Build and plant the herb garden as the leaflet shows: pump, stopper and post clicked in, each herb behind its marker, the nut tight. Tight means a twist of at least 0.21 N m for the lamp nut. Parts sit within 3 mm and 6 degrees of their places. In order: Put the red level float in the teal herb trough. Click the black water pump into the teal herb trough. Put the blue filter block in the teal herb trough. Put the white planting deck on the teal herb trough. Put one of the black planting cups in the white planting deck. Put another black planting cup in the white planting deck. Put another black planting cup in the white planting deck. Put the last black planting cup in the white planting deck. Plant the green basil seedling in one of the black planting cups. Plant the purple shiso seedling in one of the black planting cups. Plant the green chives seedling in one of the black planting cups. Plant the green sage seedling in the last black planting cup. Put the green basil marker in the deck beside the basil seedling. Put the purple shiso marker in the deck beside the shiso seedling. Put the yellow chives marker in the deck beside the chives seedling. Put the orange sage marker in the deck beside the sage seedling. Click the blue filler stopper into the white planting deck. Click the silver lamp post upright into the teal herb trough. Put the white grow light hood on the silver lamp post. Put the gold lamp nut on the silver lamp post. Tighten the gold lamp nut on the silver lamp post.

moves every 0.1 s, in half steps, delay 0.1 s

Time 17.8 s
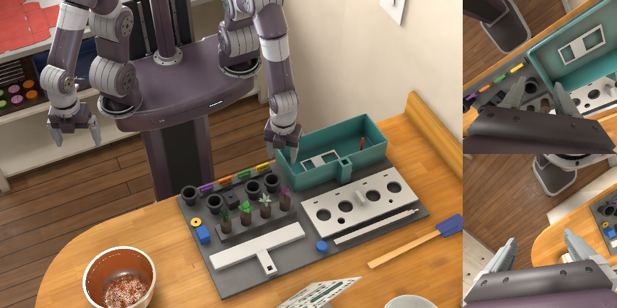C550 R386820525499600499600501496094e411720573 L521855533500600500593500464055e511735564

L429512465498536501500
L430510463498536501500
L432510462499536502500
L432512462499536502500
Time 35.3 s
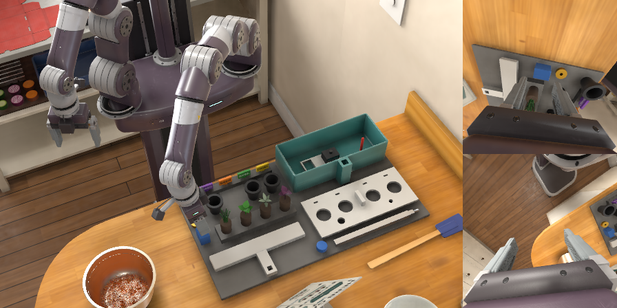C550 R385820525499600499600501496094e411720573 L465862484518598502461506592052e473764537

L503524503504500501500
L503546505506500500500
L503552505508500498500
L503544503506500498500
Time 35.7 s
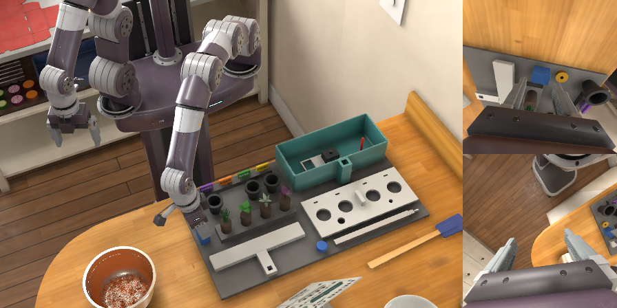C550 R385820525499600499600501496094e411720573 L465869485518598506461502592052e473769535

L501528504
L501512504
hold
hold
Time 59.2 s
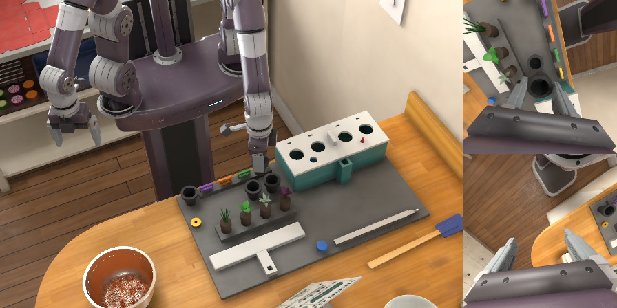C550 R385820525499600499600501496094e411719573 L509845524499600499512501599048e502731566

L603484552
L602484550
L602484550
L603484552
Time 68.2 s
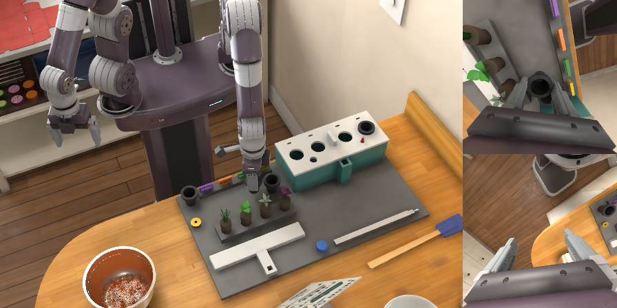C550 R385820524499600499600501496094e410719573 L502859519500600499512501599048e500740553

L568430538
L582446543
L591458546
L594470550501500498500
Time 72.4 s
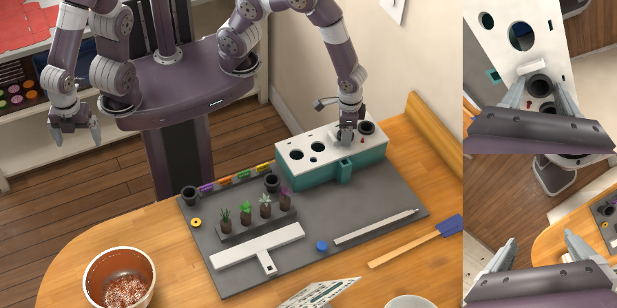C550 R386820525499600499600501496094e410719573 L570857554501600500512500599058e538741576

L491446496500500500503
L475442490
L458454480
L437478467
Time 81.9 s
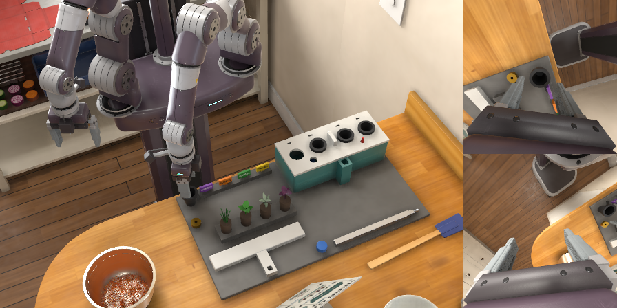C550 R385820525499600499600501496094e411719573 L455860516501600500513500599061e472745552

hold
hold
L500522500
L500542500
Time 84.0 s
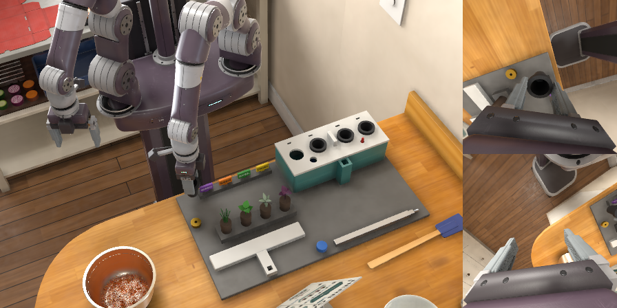C550 R385820525499600499600501496094e411719573 L458857517500600500512500599048e475743554

L594458529
L601474531
L606482532
L606484532
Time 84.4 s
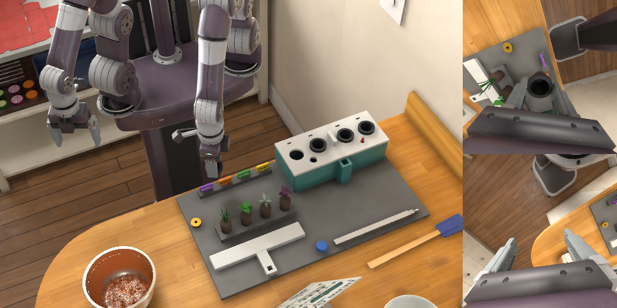C550 R385820525499600499600500496094e410719573 L477847522499600500512500599048e487733563

L604486535
L604486535
L606486532
L606484532
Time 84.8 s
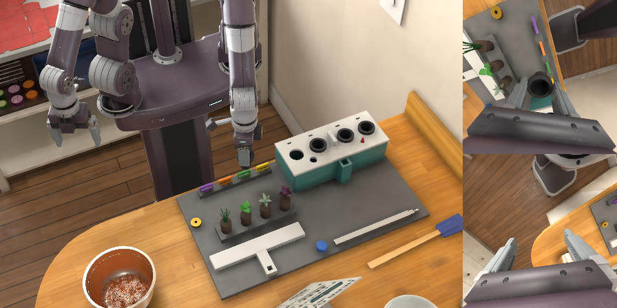C550 R385820525499600499600500496094e410719573 L499844529499600500512501599048e497730569

L604486535
L604486533
L594490529
L579496525
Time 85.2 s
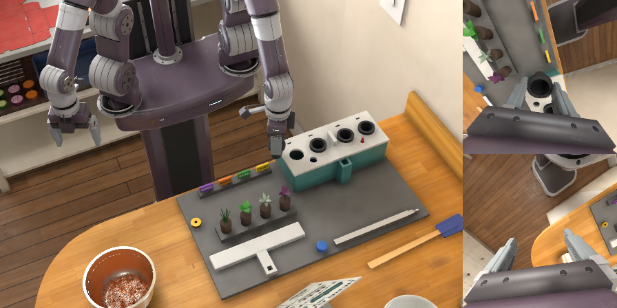C550 R386820525499600499600501496094e411719573 L521841535499600499512501599048e507728574

L554508517
L527520507
L509520502
L501510502499500498500
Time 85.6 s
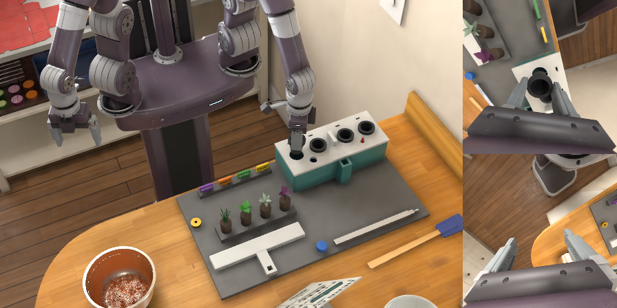C550 R386820525499600499600501496094e411719573 L533843538499600500512500599048e513729574

hold
hold
hold
hold
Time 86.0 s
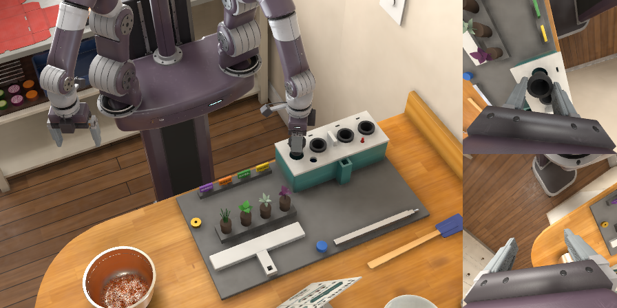C550 R386820525499600499600501496094e411719573 L533844539500600500512500599048e513730573

L500500500
L499500498
hold
hold
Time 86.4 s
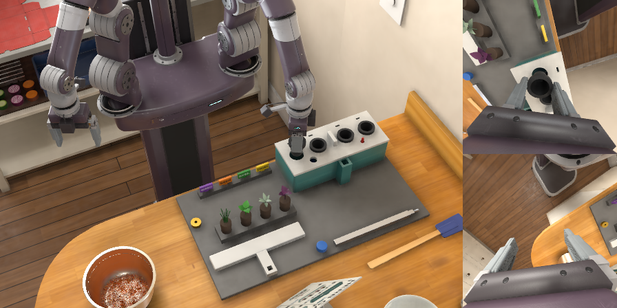C550 R386820525499600499600501496094e411719573 L533845538500600500512500599048e513730573

hold
L499518502
L499538502499500498500
L501548502
L501548502
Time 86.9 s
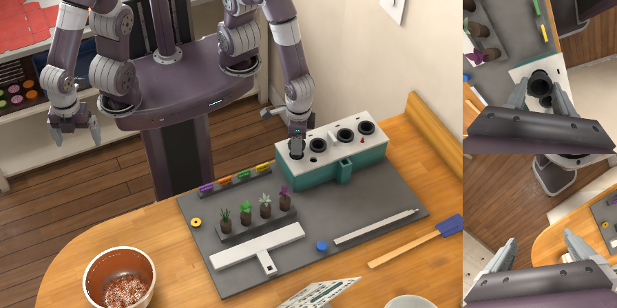C550 R386820525499600499600501496094e411719573 L533849539501600500512500599048e514732571

L501534502
L498518501
L498506501
hold
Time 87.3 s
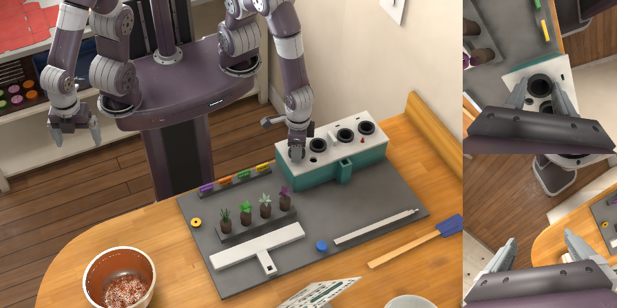C550 R386820525499600499600501496094e411719573 L533857538501600500512500599048e517736566

hold
hold
L501498502500502500510
hold
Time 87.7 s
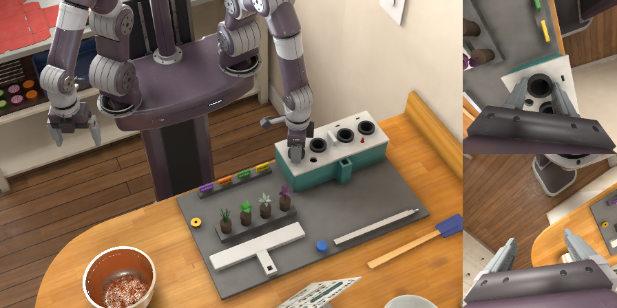C550 R386820525499600499600501496094e411719573 L533857539501600500512500599051e517737566

hold
hold
L498496499
L494478491
L488460485498498501494
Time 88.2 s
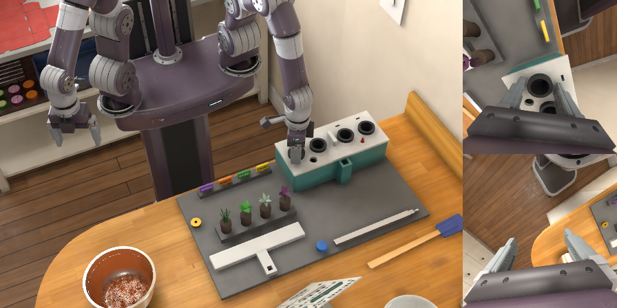C550 R386820525499600499600501496094e411719573 L533856538501600500513500599058e517736566

L480466480500494500500
L475482476500488500500
L464492456500482500500
L450498437501478502500
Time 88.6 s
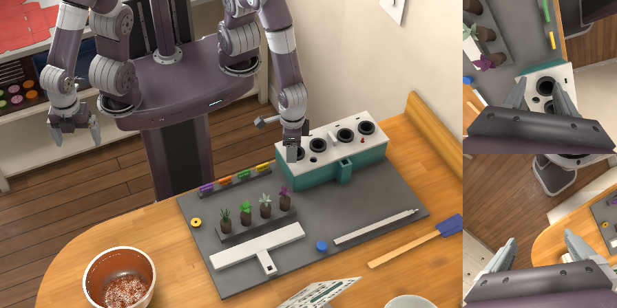C550 R386820525499600499600501496094e411719573 L528850533502600499506501600052e513733568

L436500424501474502500
L431500417498472501500
L428500414498472501500
L428500416499472502500
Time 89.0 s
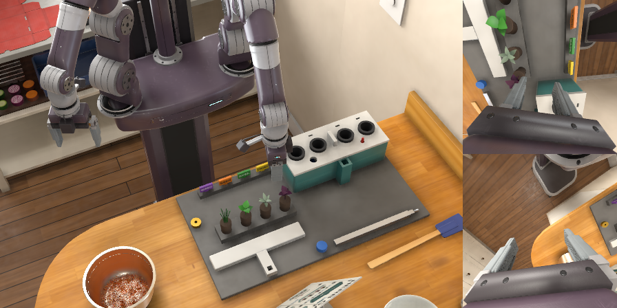C550 R386820525499600499600501496094e411719573 L515850516502600500487500599052e506736559

L431500417499472502500
L434500422499474502500
L449502441499478502500
L467504461496482501500
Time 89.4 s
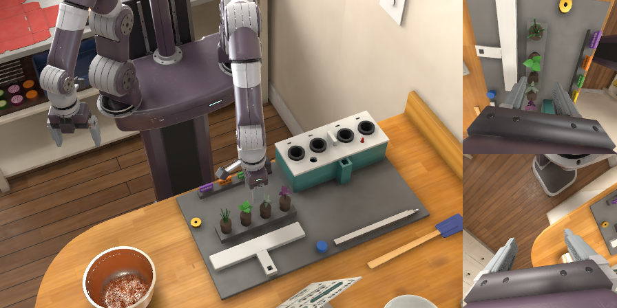C550 R385820524499600499600501496094e411719573 L500850499501600501468499595052e498743549

L479512475
L485518481
L491512490
hold
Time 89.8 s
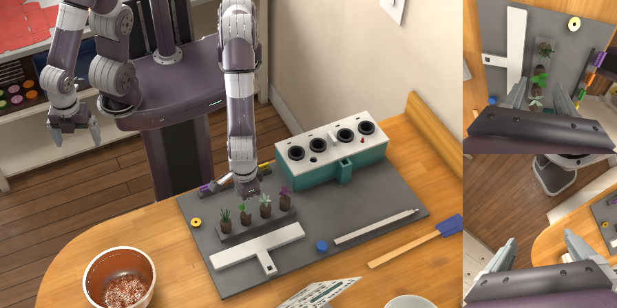C550 R385820525499600499600501496094e411719573 L495853494501600500462500593052e495747545

hold
L501498504
hold
hold
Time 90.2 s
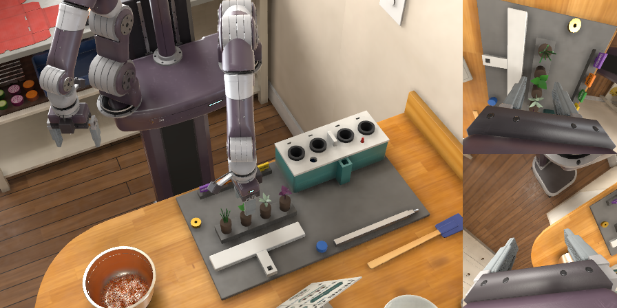C550 R385820525499600499600501496094e411719573 L495853493501600500462501593052e495748544

hold
L501498504
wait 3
L501528502500498500500
L501558502502498501500
L501566502
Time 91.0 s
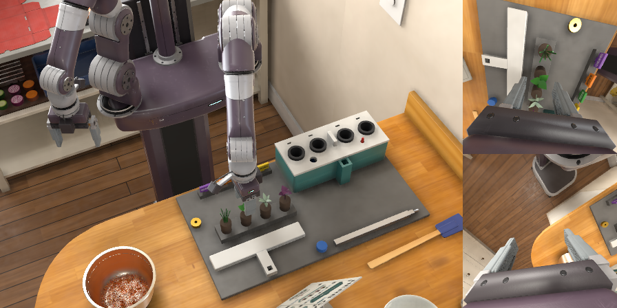C550 R385820525499600499600501496094e411719573 L495856494501600500462501592052e495749543

L501556502
L501536502
L501516504
hold
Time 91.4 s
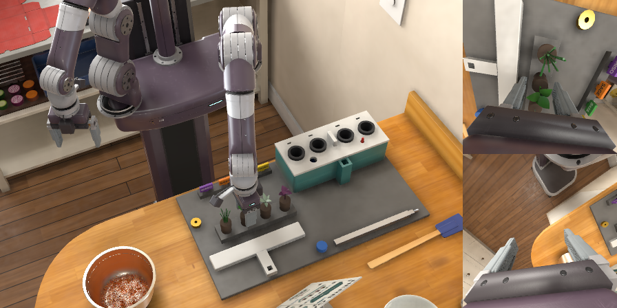C550 R386820524499600499600501496094e411719573 L495868494500600501461499592052e496757538

hold
hold
L501498502500498500497
hold
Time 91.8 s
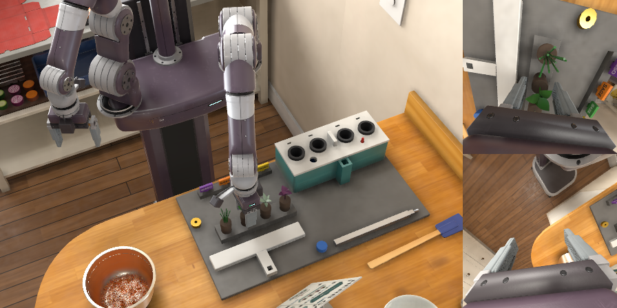C550 R385820525499600499600501496094e411719573 L495868494500600501461499592052e496757538

L501498502500500500497
hold
L501500502500500500497
hold
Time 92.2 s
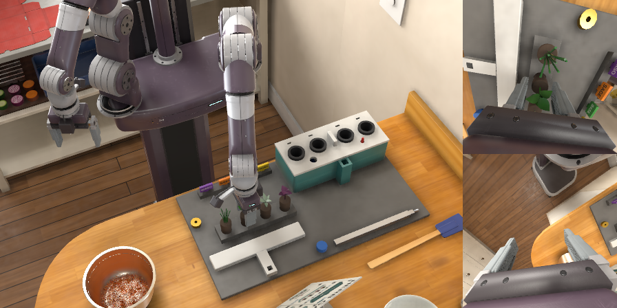C550 R385820524499600499600501496094e411719573 L495868494500600501461499592046e496757538

L501498502500500500497
hold
L501498502498500501497
hold
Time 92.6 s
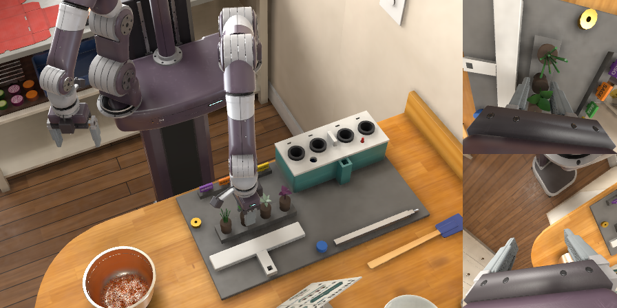C550 R385820524499600499600501496094e411719573 L495868494500600501461499592040e496757538

L501498504500500500497
hold
L501494502
L501470502
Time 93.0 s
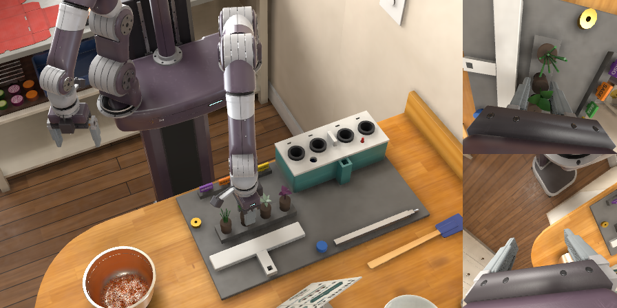C550 R385820524499600499600501496094e411719573 L495868494500600501461499592038e496757538

L501440502
L501412504
L502396506
L509394512
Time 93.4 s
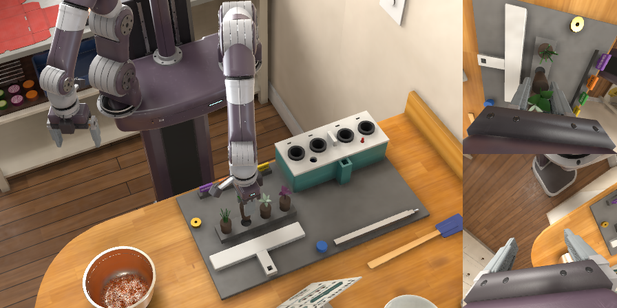C550 R385820524499600499600501496094e410719573 L495854494500600500461500592038e496750543

L518406520
L531436533
L543468545
L559488559
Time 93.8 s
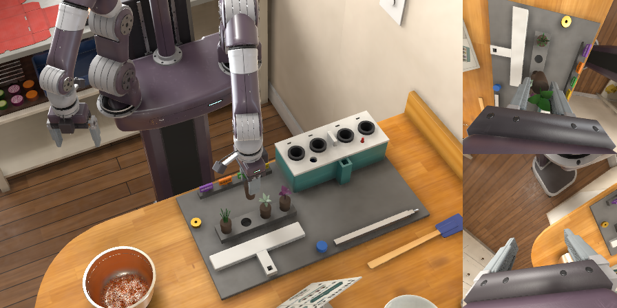C550 R385820525499600499600501496094e410719573 L500838499500600500461500592038e497738553

L572494570
L580496576
L582496578
L584498575
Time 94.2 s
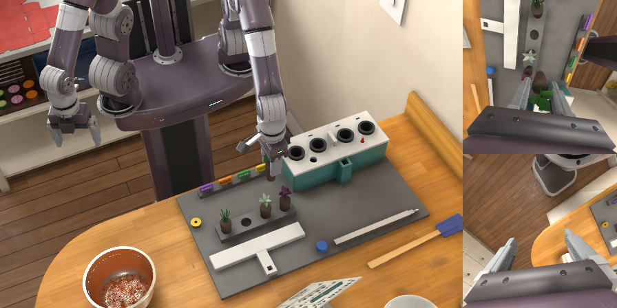C550 R386820525499600499600501496094e410719573 L516836513500600500461500592038e504733562

L584498575
L585498573
L587496570
L588496568
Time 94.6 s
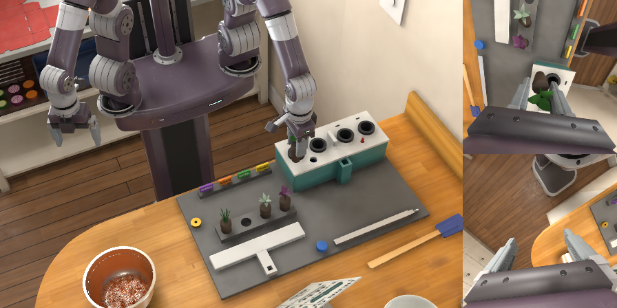C550 R386820525499600499600501496094e410719573 L534836528499600500461500592038e511730571

L590498565
L592498565
L593498562
L594496560
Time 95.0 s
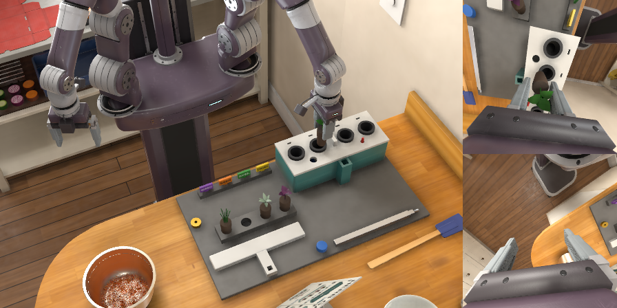C550 R386820525499600499600501496094e411719573 L554836542499600500461500592038e519729577

L594496560
L596498557
L593498554
L585502548
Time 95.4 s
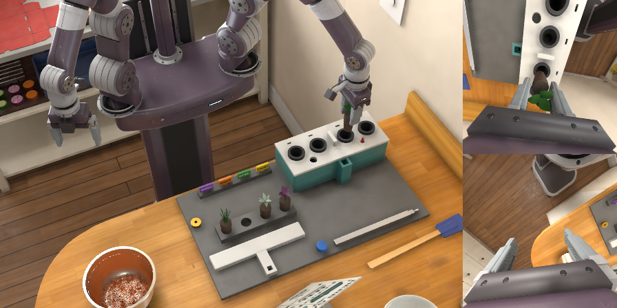C550 R386820525499600499600501496094e411719573 L574835554499600500461500592038e528732582

L572506539
L543518524
L517526510
L503520503
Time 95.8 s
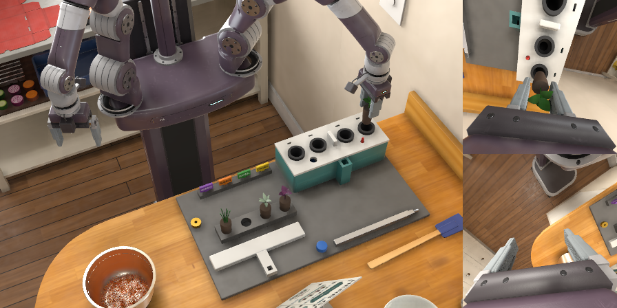C550 R386820525499600499600501496094e411719573 L587838561499600500461500592038e538736584

hold
hold
hold
L500498500
hold
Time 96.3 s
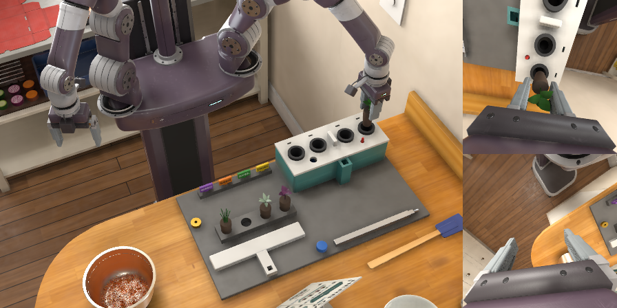C550 R386820525499600499600501496094e411719573 L587840561500600501461500592038e539737583

L498510499
L497530497
L499546496502502499500
L499554498
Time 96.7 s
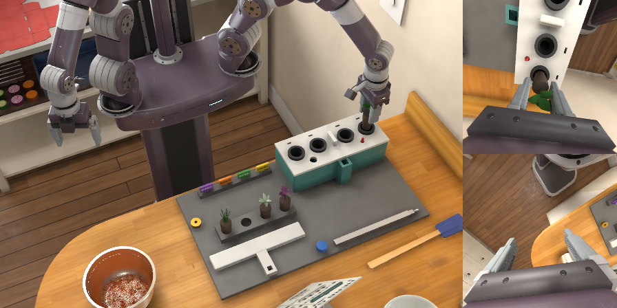C550 R386820525499600499600501496094e411719573 L587845560500600501461499592038e540739582

L498550501
Re500502500 L498532501e519512493
L498512501
hold
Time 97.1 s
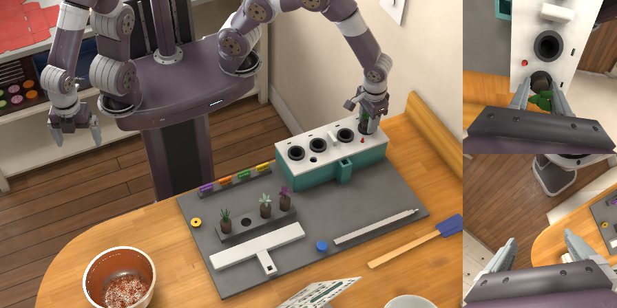C550 R386820525499600499600501496094e411719573 L587854560500600502462499592038e545744580

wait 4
L498498499
hold
hold
hold
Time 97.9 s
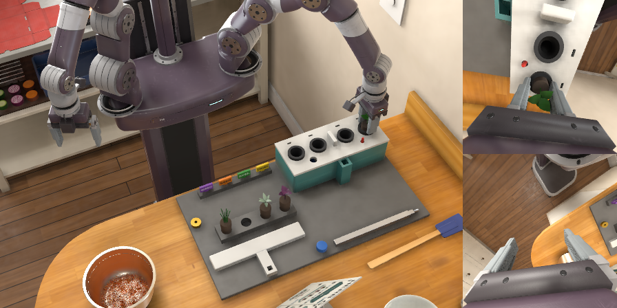C550 R386820525499600499600501496094e411720573 L587854560500600502462499592038e545744580

L498498501500500500510
hold
hold
hold
L498482501
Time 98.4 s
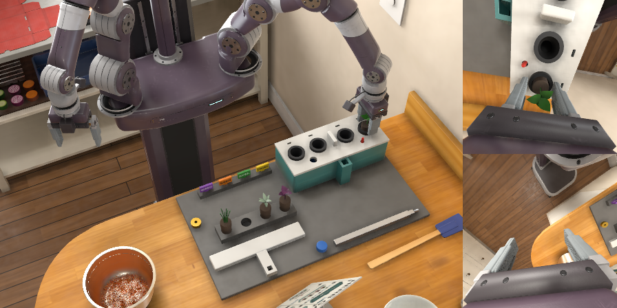C550 R386820525499600499600501496094e411720573 L587854560500600502462499592048e545744580

L498456501
L496426501
L496404499
L485400491
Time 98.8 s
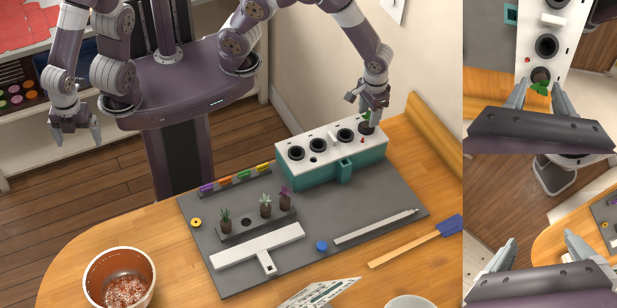C550 R386820525499600499600501496094e411720573 L587843560501600501462499592048e541739581

L474410478
L455438462501500502504
L436474446
L427504436498500501500
